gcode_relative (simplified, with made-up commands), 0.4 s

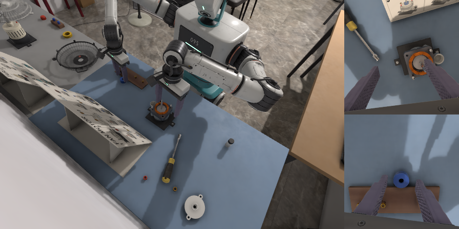R 432 -232 991, 0 0 -100, 0 -100 0, 56. L 453 136 1121, 5 0 -100, 3 -100 0, 91. Base. Camera 757 398 1715, -41 -32 -85, -70 71 8

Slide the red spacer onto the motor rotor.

T2 G91 G1 X53.9 Y74.4 Z-8.1 A-0.3 B-5.5 C-14.1 S38.3
